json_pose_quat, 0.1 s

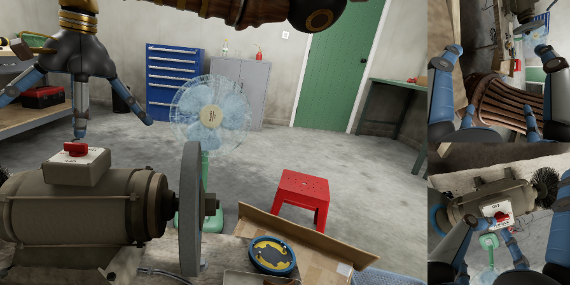R 624 -780 370, 9 -5 -99, 1 -100 5, 21, tips 0 -21 179, 147 0 157, 0 20 179, -143 0 161. L 590 128 246, -33 -82 -47, 34 -57 75, 195, tips 0 110 179, 110 0 179, 0 -110 179, -110 0 179. Base. Camera 631 -242 538, -49 -79 -36, -86 50 9
{"right": {"position": [0.624, -0.780, 0.370], "rotation": [0.027, 0.999, 0.009, 0.046], "gripper": 0.021, "thumb": [0.000, -0.021, 0.179], "index": [0.147, 0.000, 0.157], "middle": [0.000, 0.020, 0.179], "ring": [-0.143, 0.000, 0.161]}, "left": {"position": [0.590, 0.128, 0.246], "rotation": [0.457, 0.855, 0.076, -0.233], "gripper": 0.195, "thumb": [0.000, 0.110, 0.179], "index": [0.110, 0.000, 0.179], "middle": [0.000, -0.110, 0.179], "ring": [-0.110, 0.000, 0.179]}, "base": [0.000, 0.000, 0.000]}

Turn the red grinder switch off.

{"right": {"position": [0.630, -0.785, 0.350], "rotation": [0.027, 0.999, 0.009, 0.045], "index": [0.146, 0.000, 0.157], "ring": [-0.147, 0.000, 0.157]}, "left": {"position": [0.589, 0.128, 0.247], "rotation": [0.458, 0.855, 0.076, -0.232]}}
